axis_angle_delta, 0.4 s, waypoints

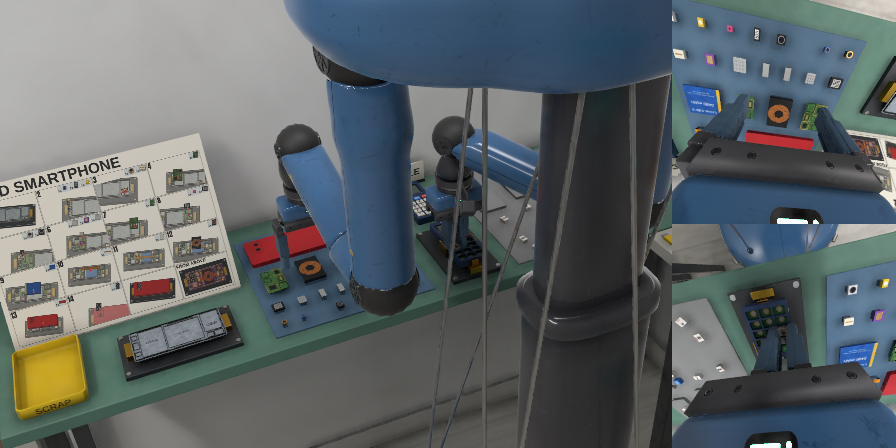R 329 -27 46, 0 0 -100, 0 100 0, 13. L 373 239 82, 0 0 -100, 0 100 0, 94. Base. Camera -842 538 1006, 79 -23 -57, -34 -94 -9

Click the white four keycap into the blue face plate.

right position: 0.0 0.0 -0.1; rotation: -0.58 0.81 0.12 0.1; gripper: 2.8
left position: 0.0 0.0 0.0
base: 0.0 0.0 0.0
